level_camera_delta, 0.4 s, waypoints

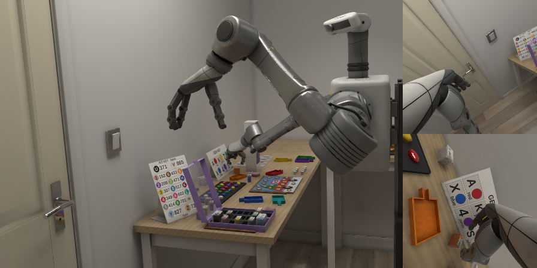R 153 546 2390, 8 83 56, -98 -3 19, 29, tips 13 19 134, 17 83 136, 7 47 80, -11 43 71. L -13 154 1128, 0 100 0, 93 0 -38, 104, tips 9 10 133, 25 -112 135, 7 -113 135, -11 -113 131. Base. Camera 609, -1 16 99, 100 6 0

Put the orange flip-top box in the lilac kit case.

R502523511501497500501t501500500m499500500r500500500 L500500500 B500500500
